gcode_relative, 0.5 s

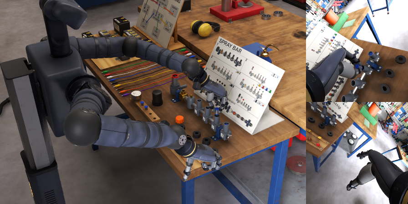R 335 -469 1022, 0 0 -100, 100 1 0, 96, tips 15 -12 123, 24 105 124, 6 106 125, -10 40 66, -22 39 59. L 617 -147 980, 2 -1 -100, -87 49 -2, 4, tips 15 -36 124, 24 -54 126, 6 -56 126, -10 -41 59, -21 -41 53. Base. Camera -232 -1348 1985, 35 76 -55, 89 -45 -5

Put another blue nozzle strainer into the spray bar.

T2 G91 G1 X1.7 Y-0.1 Z-14.6 A0.0 B0.0 C0.0 S0.0
T2 M100 (thumb) -0.8 1.2 0.0
